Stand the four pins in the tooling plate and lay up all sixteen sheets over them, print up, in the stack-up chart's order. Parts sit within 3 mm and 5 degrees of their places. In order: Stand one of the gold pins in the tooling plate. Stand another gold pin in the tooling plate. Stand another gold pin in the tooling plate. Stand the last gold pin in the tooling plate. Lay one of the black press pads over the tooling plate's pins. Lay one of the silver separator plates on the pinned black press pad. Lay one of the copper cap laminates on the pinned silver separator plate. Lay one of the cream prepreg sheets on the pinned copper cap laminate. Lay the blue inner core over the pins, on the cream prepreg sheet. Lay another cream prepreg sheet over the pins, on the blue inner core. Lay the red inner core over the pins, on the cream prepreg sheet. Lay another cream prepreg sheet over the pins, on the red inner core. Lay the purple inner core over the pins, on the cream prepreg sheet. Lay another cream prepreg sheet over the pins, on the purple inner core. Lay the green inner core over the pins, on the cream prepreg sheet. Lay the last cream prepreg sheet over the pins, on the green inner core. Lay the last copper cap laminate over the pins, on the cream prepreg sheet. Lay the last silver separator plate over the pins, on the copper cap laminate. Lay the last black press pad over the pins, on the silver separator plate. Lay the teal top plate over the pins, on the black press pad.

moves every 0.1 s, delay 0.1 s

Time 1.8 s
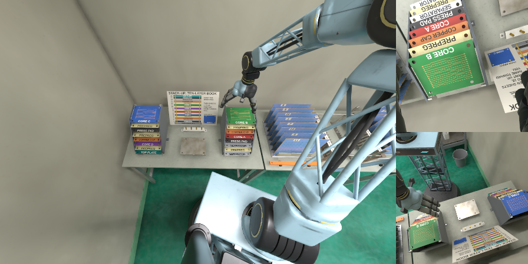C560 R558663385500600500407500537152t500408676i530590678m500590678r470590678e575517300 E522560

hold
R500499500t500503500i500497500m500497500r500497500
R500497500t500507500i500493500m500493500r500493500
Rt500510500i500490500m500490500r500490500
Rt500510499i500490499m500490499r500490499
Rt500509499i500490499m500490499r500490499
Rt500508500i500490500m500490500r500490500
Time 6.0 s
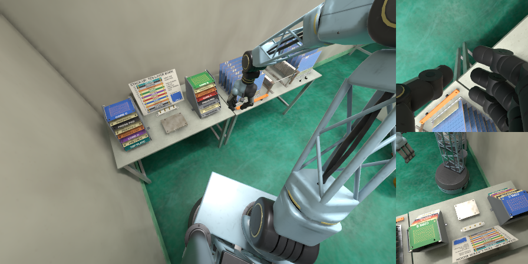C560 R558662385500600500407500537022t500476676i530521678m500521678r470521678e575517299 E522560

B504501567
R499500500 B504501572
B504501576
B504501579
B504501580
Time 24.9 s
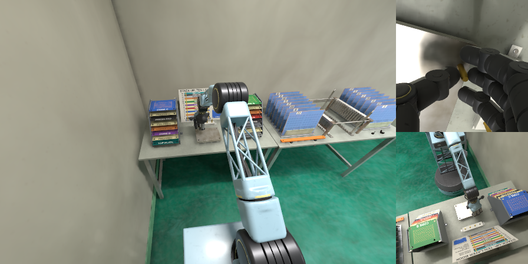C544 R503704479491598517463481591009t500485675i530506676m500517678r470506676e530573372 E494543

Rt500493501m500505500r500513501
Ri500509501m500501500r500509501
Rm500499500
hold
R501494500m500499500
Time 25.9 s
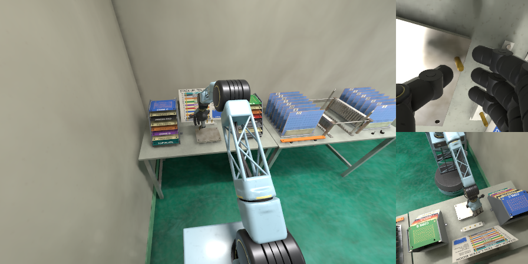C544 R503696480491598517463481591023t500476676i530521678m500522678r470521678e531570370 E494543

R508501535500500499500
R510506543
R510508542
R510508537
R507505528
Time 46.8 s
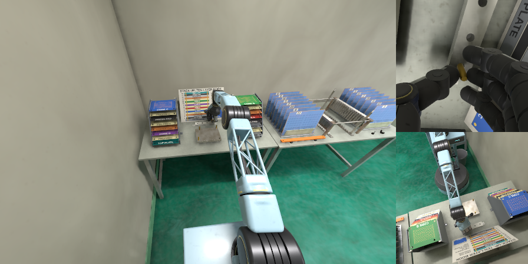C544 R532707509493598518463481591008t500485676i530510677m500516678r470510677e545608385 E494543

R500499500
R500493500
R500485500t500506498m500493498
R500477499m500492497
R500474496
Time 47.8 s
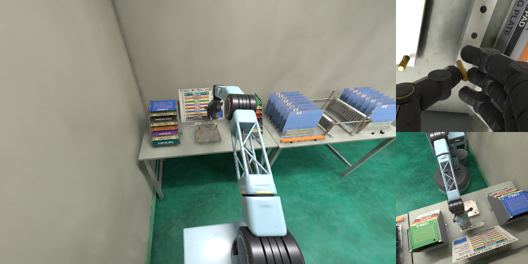C544 R532694499493598518463480591005t500487675i530507676m500516678r470507676e546582377 E494543

R505499451
R509498448
R512499449
R514499451
R516500453
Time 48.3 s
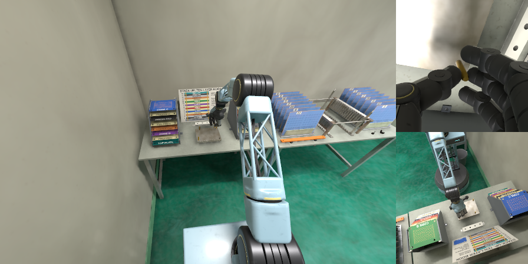C544 R536694474493598519463480591005t500487675i530507676m500516678r470507676e550559364 E494543

R516501458
R514504465
R509506474
R506506483
R503504491
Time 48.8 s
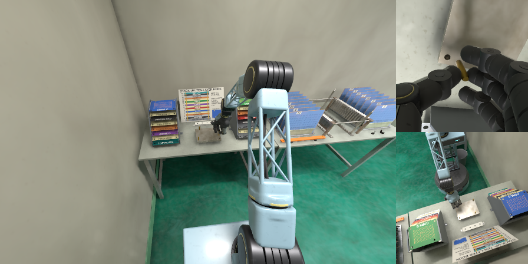C544 R542695456493598518463480591005t500487675i530507676m500516678r470507676e554550357 E494543

hold
R500501500
hold
hold
R500501500
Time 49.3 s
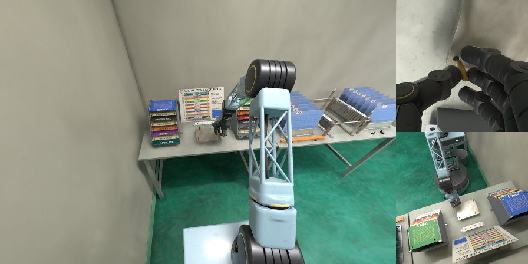C544 R543696454493598518463481591005t500487675i530507676m500516678r470507676e554550357 E494543

R501503499500500501500
R501505499501500501500
R501506499501500501500
R500506499
R501505499
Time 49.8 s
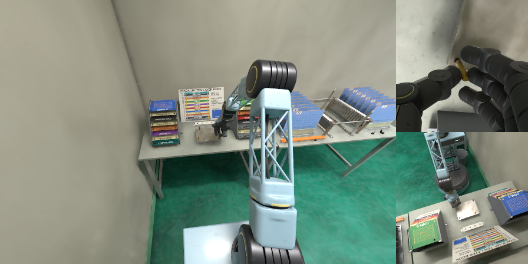C544 R543699454491598518463480591005t500487675i530507676m500516678r470507676e556550357 E494543

R501504500
R501503500
R500504500
R500504500t500505498m500491497
R500504500
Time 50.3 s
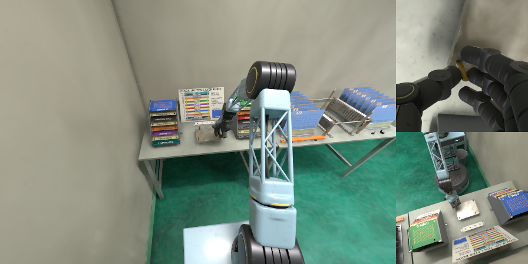C544 R544701454491598518463480591005t500487675i530507676m500516678r470507676e556552358 E494543

R500505500
R500506500
R500506500
hold
R500501500
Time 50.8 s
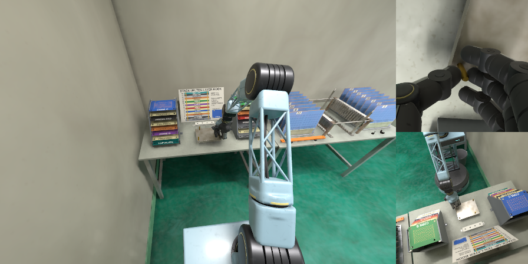C544 R544704454491598518463480591005t500487675i530507676m500516678r470507676e556553360 E494543

R500500500
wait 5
Rt500503499m500494498
Rt500501500m500499500
Rt500499500i500501500m500501500r500501500
hold
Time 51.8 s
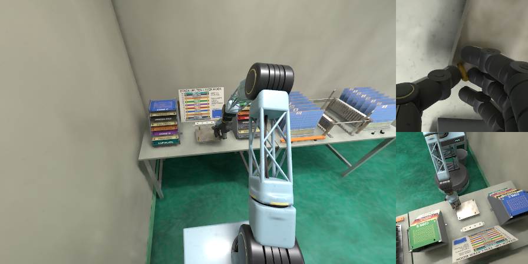C544 R544704454491598518463480591008t500486676i530507676m500518679r470507676e556553360 E494543

Rt500499500i500502500m500501500r500502500
Rt500498500i500502500r500502500
Rt500495500i500505500m500504500r500505500
Rt500490500i500511501m500507499r500511501
Ri500511501r500511501
Rt500494500i500509501m500503499r500509501
Ri500505501m500499500r500505501
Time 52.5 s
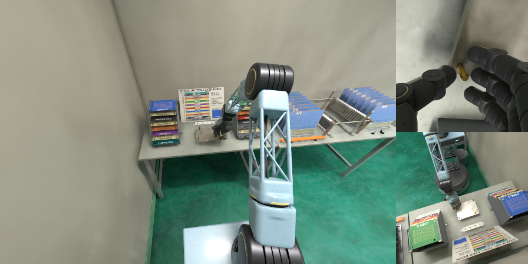C544 R544704454491598518463480591023t500478676i530518677m500524678r470518677e556553360 E494543

hold
R500497499
R500489499m500499500
R500480500
R500475500501501500500
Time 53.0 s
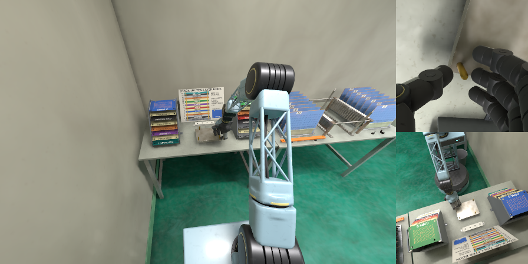C544 R544701454491598519463479591023t500476676i530521678m500522678r470521678e556551358 E494543

R500476499502503500500t500502500i500498500m500497500r500498500
R500483497502506501500t500504500i500495500m500495500r500495500
R499489496504509501500
R498494496506513501500t500501500i500499500m500499500r500499500
R497494494507516501500t500504498i500498499m500498499r500498499
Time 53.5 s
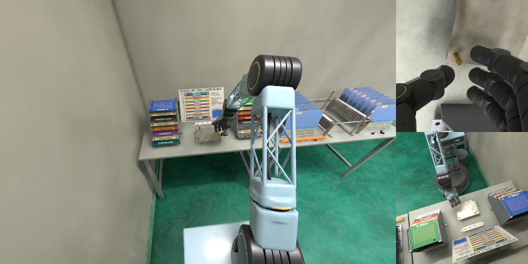C544 R543692453492597524473475593015t500479676i530517678m500518678r470517678e552544351 E494543

R498495494507517500500t500502500i500499500m500499500r500499500
R498495494508517500500t500502500
R497496493509516501500t500504499i500498499m500498499r500498499
R499496491510514501500t500507498i500496499m500496499r500496499
R502497489513511500500t500499500i500501500m500501500r500501500
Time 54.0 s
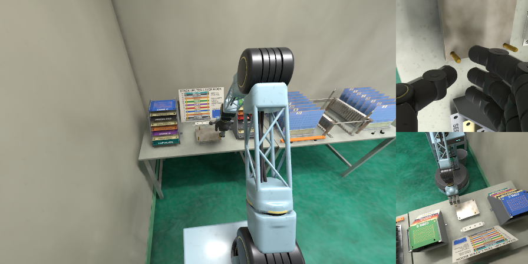C544 R543689450499593537499463593012t500482675i530516678m500517678r470516678e543539347 E494543

R503499486516507498500t500500501i500500501m500500501r500500501
R504500484518503498500t500496502i500502501m500502501r500502501
R507501485519501498500
R511501487519499498500
R514500491518496498500
